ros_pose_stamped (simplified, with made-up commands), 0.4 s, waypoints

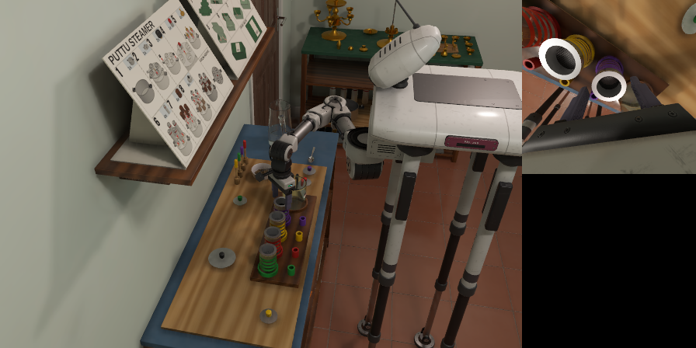R 526 -9 921, -1 0 -100, 70 -71 0, 74. Base. Camera 277 1387 2113, 18 -78 -60, -98 -21 -2
pose: {position: {x: 0.5259, y: -0.0085, z: 0.9212}, orientation: {x: -0.925, y: -0.379, z: 0.003, w: 0.001}}
gripper: {position: 0.0745}
base: {forward: 0.0000, left: 0.0000, turn_left: 0.000}

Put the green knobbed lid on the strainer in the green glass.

pose: {position: {x: 0.5372, y: -0.0149, z: 0.9523}, orientation: {x: -0.926, y: -0.377, z: 0.006, w: 0.002}}
base: {forward: -0.0004, left: -0.0004, turn_left: -0.001}
